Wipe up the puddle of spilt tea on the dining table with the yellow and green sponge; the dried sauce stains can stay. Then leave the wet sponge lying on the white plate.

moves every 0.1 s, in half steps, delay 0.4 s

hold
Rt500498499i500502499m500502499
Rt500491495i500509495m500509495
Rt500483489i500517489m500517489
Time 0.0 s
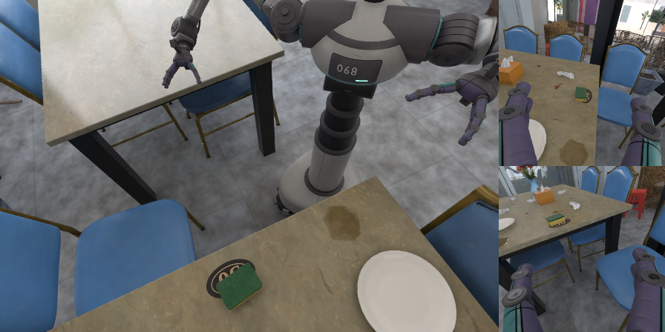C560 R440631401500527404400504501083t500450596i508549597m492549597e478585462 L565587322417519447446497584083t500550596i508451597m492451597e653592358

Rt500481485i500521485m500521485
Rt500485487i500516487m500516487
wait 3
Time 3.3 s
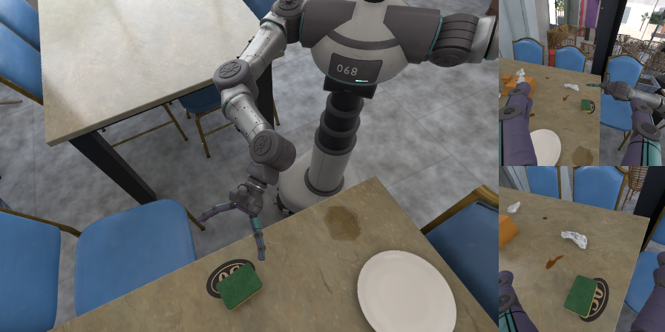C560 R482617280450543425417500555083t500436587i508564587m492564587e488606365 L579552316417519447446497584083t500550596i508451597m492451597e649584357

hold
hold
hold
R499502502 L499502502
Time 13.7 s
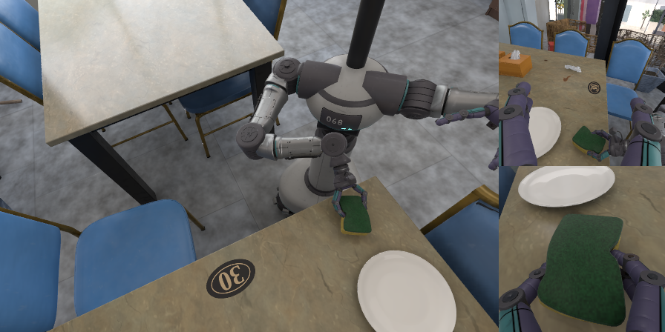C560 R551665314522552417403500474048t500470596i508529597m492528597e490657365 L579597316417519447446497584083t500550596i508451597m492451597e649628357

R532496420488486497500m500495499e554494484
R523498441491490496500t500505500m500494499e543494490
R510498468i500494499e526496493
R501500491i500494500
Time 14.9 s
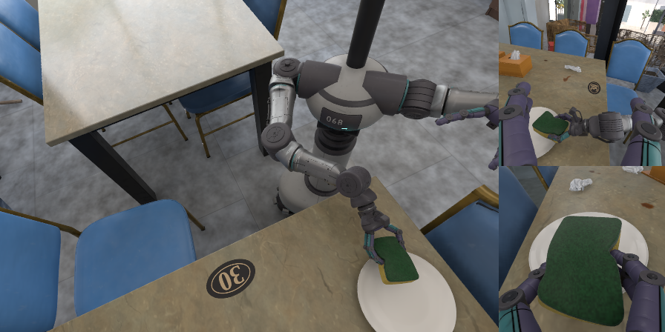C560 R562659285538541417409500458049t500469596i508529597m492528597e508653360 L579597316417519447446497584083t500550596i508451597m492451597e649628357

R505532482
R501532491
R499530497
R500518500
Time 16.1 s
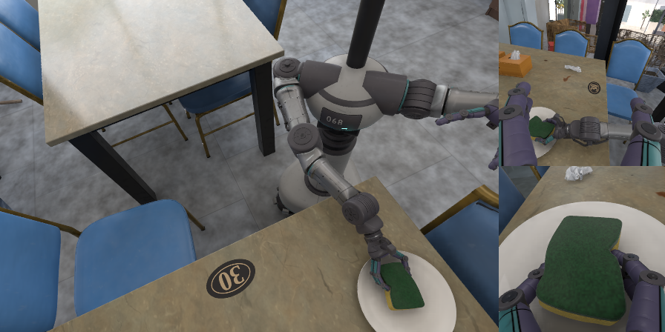C560 R566671275538541417409500458049t500469596i508529597m492528597e523655360 L579597316417519447446497584083t500550596i508451597m492451597e649628357

Rt500488496m500512497
Rt500495498i500505498
Ri500501500
hold
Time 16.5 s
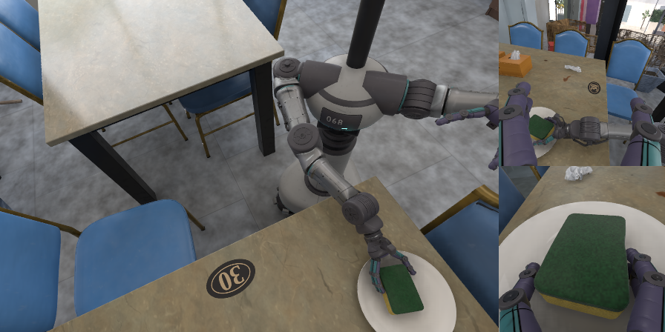C560 R566671275538541417409500458083t500451596i508549596m492549596e523655360 L579597316417519447446497584083t500550596i508451597m492451597e649628357

hold
Ri500499500
hold
hold
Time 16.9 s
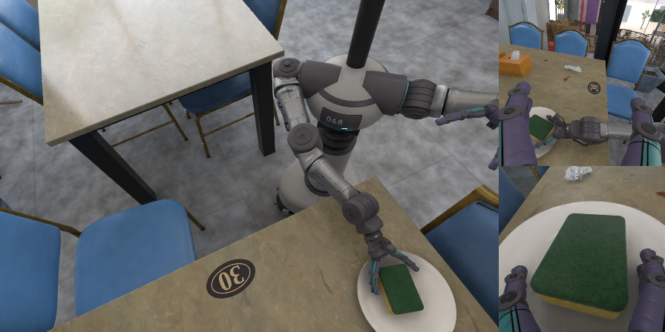C560 R566671275538541417409500458083t500446594i508554594m492554595e523655360 L579597316417519447446497584083t500550596i508451597m492451597e649628357

hold
R500496500
R498482503
R497466508
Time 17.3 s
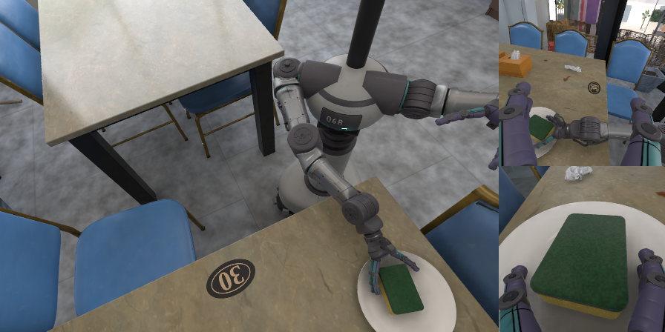C560 R566671275538541417409500458083t500446594i508553595m492554595e523655360 L579597316417519447446497584083t500550596i508451597m492451597e649628357

R494446516
R492430523
R489424531e457474500
R489428534
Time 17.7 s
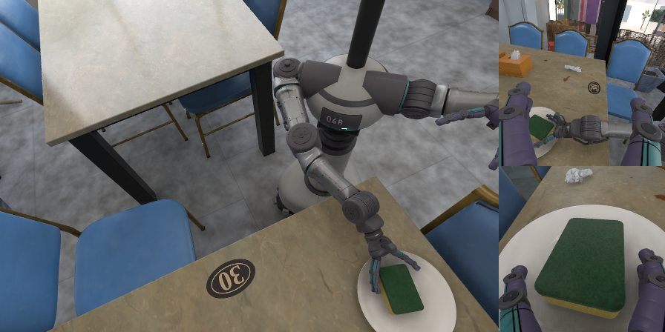C560 R566667276538541417409500458083t500446594i508553594m492554595e521653360 L579597316417519447446497584083t500550596i508451597m492451597e649628357

R491442528
R494460520
R498478511
hold
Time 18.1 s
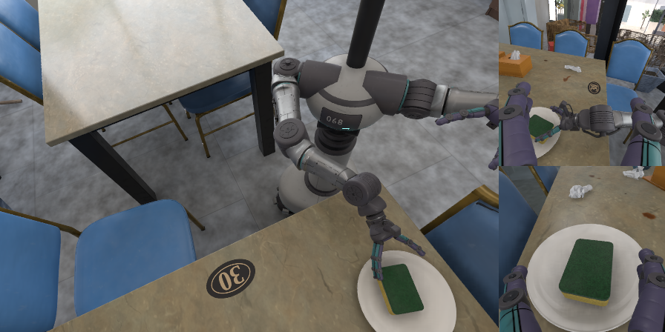C560 R564651282538541417409500459083t500446594i508553594m492554595e513647359 L579597316417519447446497584083t500550596i508451597m492451597e649628357

hold
hold
hold
hold
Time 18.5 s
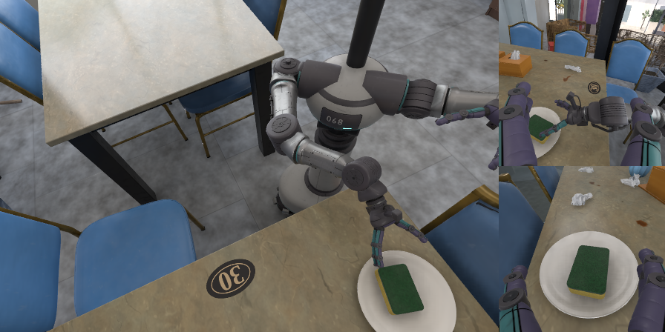C560 R563646285538541417409500458083t500446594i508553594m492554595e510644360 L579597316417519447446497584083t500550596i508451597m492451597e649628357

hold
hold
hold
hold
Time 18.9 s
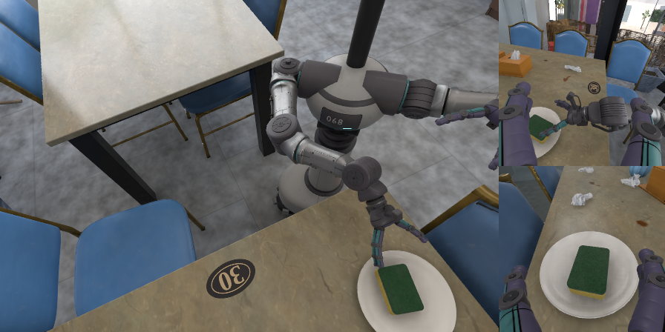C560 R563646285538541417409500458083t500446594i508553594m492554595e510644360 L579597316417519447446497584083t500550596i508451597m492451597e649628357

hold
hold
hold
hold
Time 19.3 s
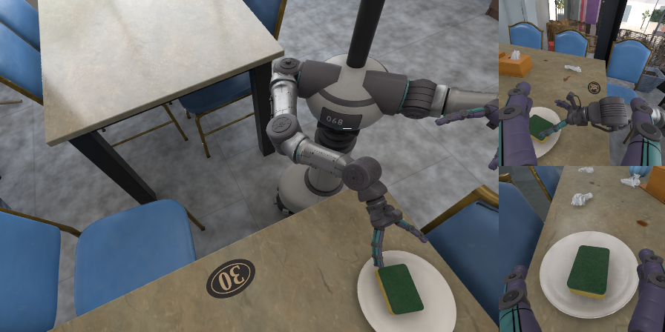C560 R563646285538541417409500458083t500446594i508553594m492554595e510644360 L579597316417519447446497584083t500550596i508451597m492451597e649628357

hold
hold
hold
hold
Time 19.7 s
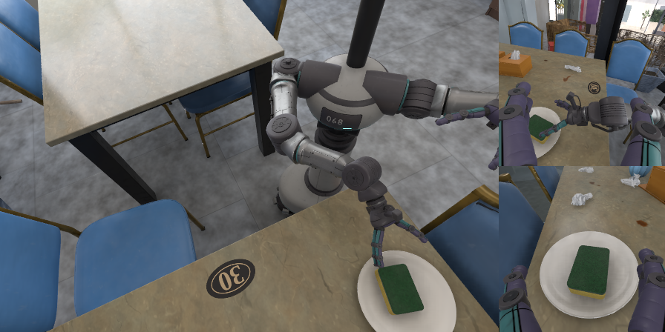C560 R563646285538541417409500458083t500446594i508553594m492554595e510644360 L579597316417519447446497584083t500550596i508451597m492451597e649628357

hold
hold
hold
hold
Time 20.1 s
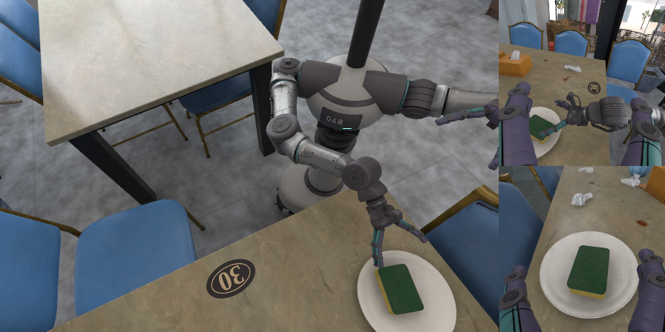C560 R563646285538541417409500458083t500446594i508553594m492554595e510644360 L579597316417519447446497584083t500550596i508451597m492451597e649628357

done
